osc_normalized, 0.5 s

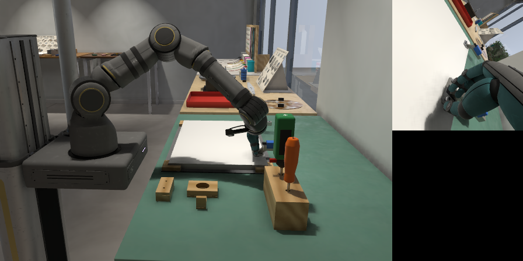R 540 134 44, 18 17 -97, 5 98 18, 16, tips 12 26 105, 20 54 105, 5 54 105. Base. Camera 416 -900 435, -6 95 -30, 100 6 -1

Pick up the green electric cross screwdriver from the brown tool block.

[0.015, -0.202, 0.386, 0.001, 0.061, -0.325, -0.58, 0.000, -0.111, 0.001, 0.000, 0.109, 0.001, 0.000, 0.116, 0.001, 0.000, 0.000, 0.000]
